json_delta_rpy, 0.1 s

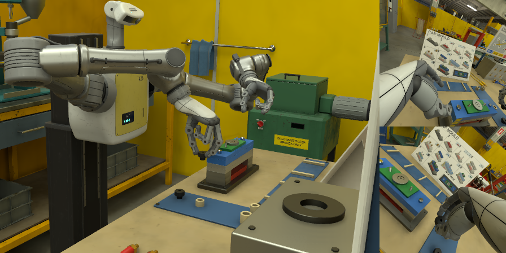R 521 -308 123, 0 0 -100, 100 9 0, 18, tips 16 33 134, 26 68 135, 7 68 135, -11 45 61. L 561 17 180, -1 -81 -58, -100 2 0, 30, tips 13 -18 134, 16 -83 135, 7 -47 80, -11 -43 71. Base. Camera 963 -1408 484, -39 89 -24, 91 41 3

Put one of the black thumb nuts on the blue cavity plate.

{"right": {"position": {"x": 5.5, "y": 24.1, "z": 10.1}, "rotation": {"roll": -0.1, "pitch": 0.1, "yaw": 2.6}, "grip": 0.03}}
